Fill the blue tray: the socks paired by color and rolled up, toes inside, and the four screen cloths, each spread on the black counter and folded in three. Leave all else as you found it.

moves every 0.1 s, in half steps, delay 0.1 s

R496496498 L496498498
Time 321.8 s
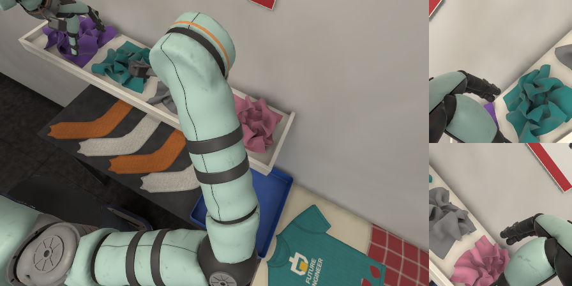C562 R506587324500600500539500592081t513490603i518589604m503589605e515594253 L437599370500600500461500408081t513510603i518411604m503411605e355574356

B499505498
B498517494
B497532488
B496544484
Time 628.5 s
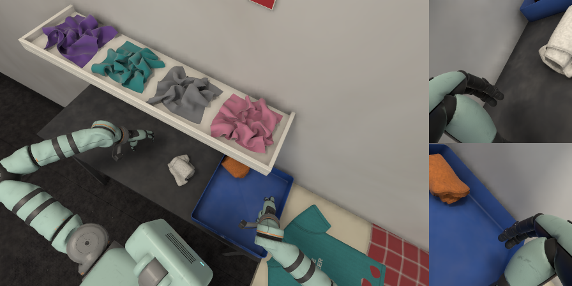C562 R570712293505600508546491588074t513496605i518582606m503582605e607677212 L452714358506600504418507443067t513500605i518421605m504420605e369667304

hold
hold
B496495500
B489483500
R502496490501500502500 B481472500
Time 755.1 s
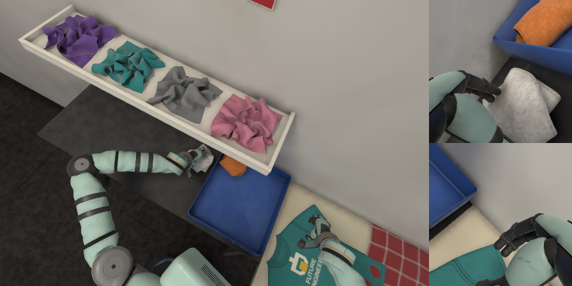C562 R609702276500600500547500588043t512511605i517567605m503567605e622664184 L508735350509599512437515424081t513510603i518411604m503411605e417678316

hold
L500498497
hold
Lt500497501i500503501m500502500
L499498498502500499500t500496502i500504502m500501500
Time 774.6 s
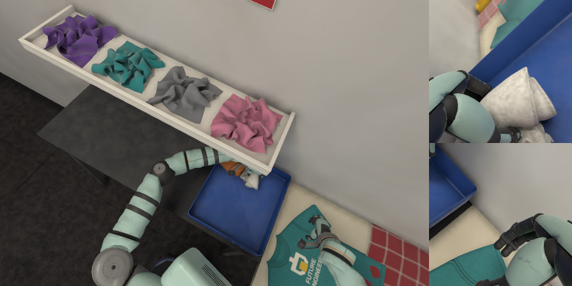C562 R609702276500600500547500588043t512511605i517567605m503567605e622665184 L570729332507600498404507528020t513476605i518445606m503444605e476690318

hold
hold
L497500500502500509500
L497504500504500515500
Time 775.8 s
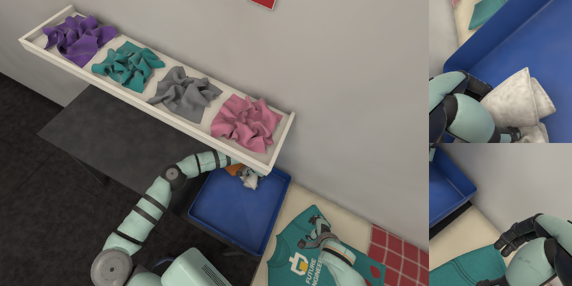C562 R609702276500600500547500588043t512511605i517567605m503567605e622665184 L569732333483598505405482527020t513476605i518445606m503444605e486686313

L497504500503500510500
L496504501505500512500
L496502498
hold
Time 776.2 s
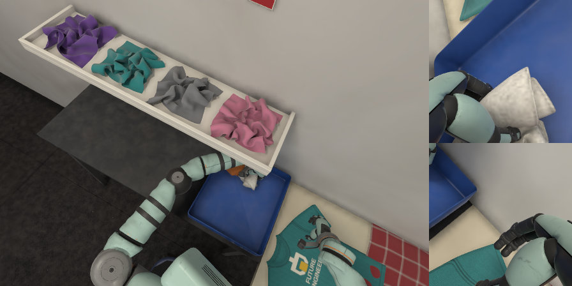C562 R609702276500600500547500588043t512511605i517567605m503567605e622664184 L568733334474596507407473526019t513476605i518445606m503444605e491685310

hold
hold
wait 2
L495498497
hold
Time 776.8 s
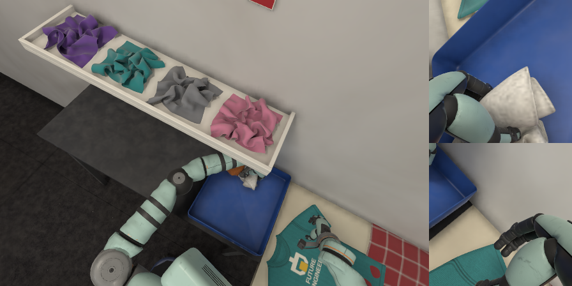C562 R609702276500600500547500588043t512511605i517567605m503567605e622665184 L568734334474596508407473526019t513476605i518445606m503444605e492685310

hold
hold
L497496497499500498500
L500496494497500497500t500500499i500499500m500499500
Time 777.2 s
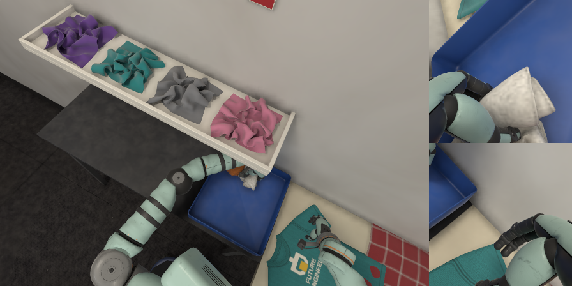C562 R609702276500600500547500588043t512511605i517567605m503567605e622665184 L568734333474596508407473526019t513476605i518445606m503444605e491685310

L502496496499500496500t500505500i500495500m500495500
L502496496499500496500t500502500i500498500m500499500
L502496496499500496500t500508500i500493500m500494500
L502496496499500496500t500504500i500498500m500499500
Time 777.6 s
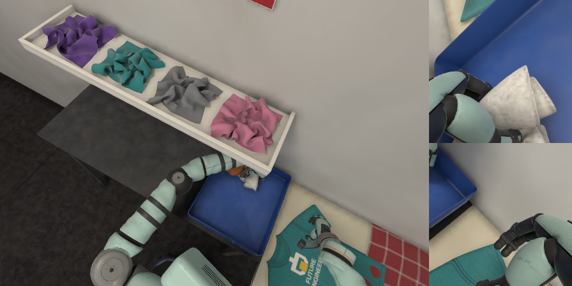C562 R609702276500600500547500588043t512511605i517567605m503567605e622665184 L570733333477597506406476526027t512480605i518441606m503441605e491686310

L502496496499502496500t500510499i500493499m500493500
L502494496498502494500t500502500i500499500m500499500
L502490496499500493500t500505500i500494500m500494500
L500484497499498493500t500501500i500498500m500497500
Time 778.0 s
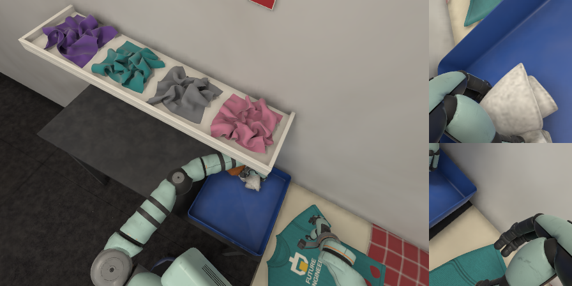C562 R609702276500600500547500588043t512511605i517567605m503567605e622665184 L571733332481598506406480527038t512487604i518436605m503436605e491686311

L497482497498500494500t500506500i500492500m500492500
L499482496498500494500t500501500i500498500m500498500
L500482497498500494500t500506500i500494500m500494500
L500480497499500493500t500502500i500499500m500499500
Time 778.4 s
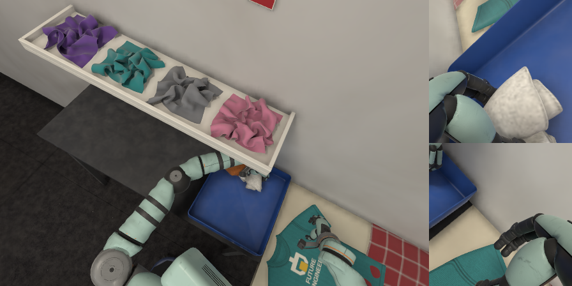C562 R609702276500600500547500588043t512511605i517567605m503567605e622665184 L572729332485599504405485527047t512490605i518431605m503431605e489685311

L498476494499498493500t500506500i500494500m500494500e491490505
L494472492498494491500t500502500i500498500m500498500e482486510
L494470492498494491500t500505500i500495500m500495500
L492470494498494491500t501503500i500498500m500498500
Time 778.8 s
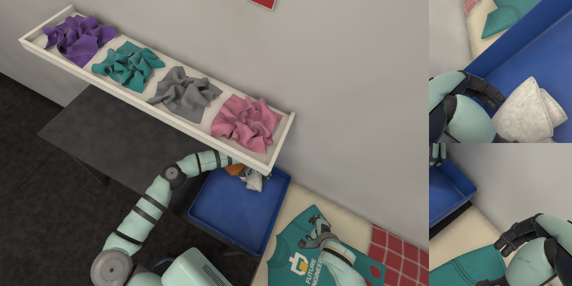C562 R609702276500600500547500588043t512511605i517567605m503567605e622665184 L572725331490599503404490524055t512494605i518426606m503427605e486683313

L494472492497494490500t501504500i500496500m500496500
L491470492498492491500
L478468490498484494500t500502500
L466466484499476496500
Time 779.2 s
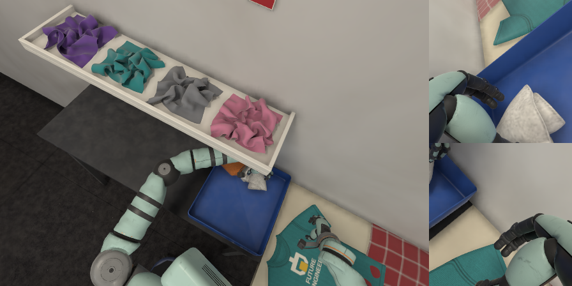C562 R609702276500600500547500588043t512511605i517567605m503567605e622665184 L571719330496600501402496518063t513498605i518423606m503423605e481681316

L459466482499472496500
L457466484497472497500
L459468485499472498500
L462470485500474497500
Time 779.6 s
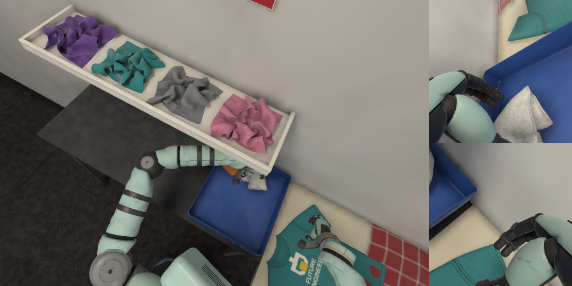C562 R609702276500600500547500588043t512511605i517567605m503567605e622665184 L563712326499600500400499497064t513499605i518422606m503422605e468673319

L475480489499484498500
hold
hold
hold
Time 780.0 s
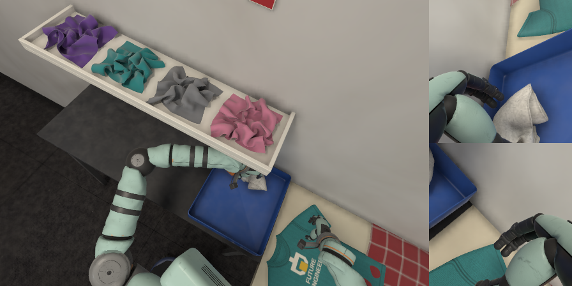C562 R609702276500600500547500588043t512511605i517567605m503567605e622665184 L559709325500600500401500487064t513499605i518422606m503422605e462668320

hold
hold
L511510507502512499500t500499500
L526522515500524497500t500495500i500503500m500502500
L532526520500528497500t500498500i500501500
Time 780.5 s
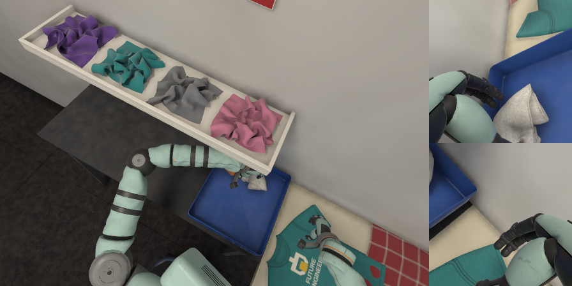C562 R609702275500600500547500588043t512511605i517567605m503567605e622665184 L561711326500600500400500494064t513499605i518422606m503422605e466673320

L534526521500528497500t500495500i500504500m500505500
L532526520500528497500t500496500i500504500m500505500
L531526518500528497500t500496500m500505500
L530526517500528497500t500496500i500504500m500505500
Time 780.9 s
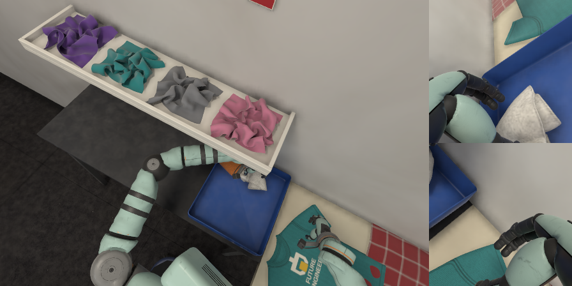C562 R609702276500600500547500588043t512511605i517567605m503567605e622665184 L569718331502600499401502516054t513494605i518427606m503427605e477682318

L527528517502526496500t500496500i500504500
L515530511501516492500t500499500i500500499m500501500
L500534503498504488500t500495500i500503500m500502500
L494534500497500487500t500499500
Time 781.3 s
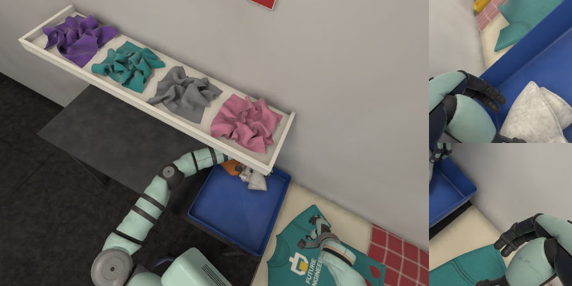C562 R609702276500600500547500588043t512511605i517567605m503567605e622664184 L574724334505600498405505530047t513490605i518430605m503431605e484687315

L492534499497500487500t500497500i500503500e485530507
L493536498497500487500t499500500
L494534500497500490500t500496500i500502500m500502500
L494518500498500494500t500494500i500504500m500503500
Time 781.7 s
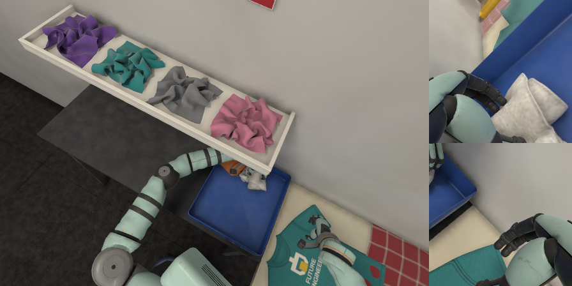C562 R609702276500600500547500588043t512511605i517567605m503567605e622664184 L574732334514599496406515531043t513488605i518433605m503432605e479694317

L496506498t500496500i500503500
hold
Li500502500m500502500
hold
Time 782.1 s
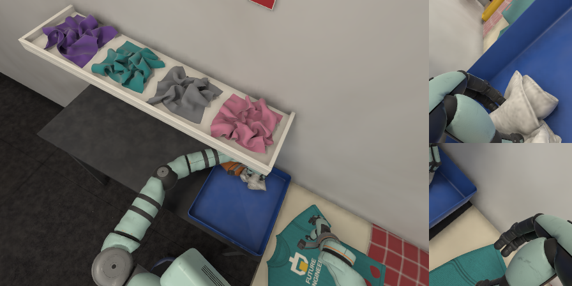C562 R609702275500600500547500588043t512511605i517567605m503567605e622664184 L574734334517598495406517530036t512484604i518435605m503435605e478696317

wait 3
L497500500499500496500
L496502498498500494500i500502500m500502500
L494502500498500494500t500496500i500503500
L494502500498500494500t501491498i500506499m500504499
